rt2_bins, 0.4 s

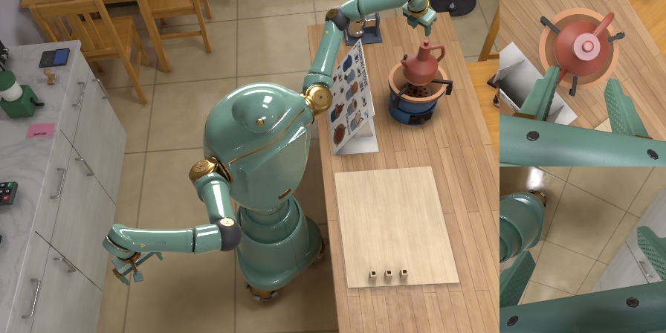R 195 -579 432, 0 0 -100, 0 -100 0, 110. L 125 708 493, -1 35 -94, 100 3 0, 50. Base. Camera 935 -538 1821, -49 26 -84, 62 78 -12

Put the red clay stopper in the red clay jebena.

1 128 128 128 128 128 128 0 128 128 128 128 128 128 140 128 128 128
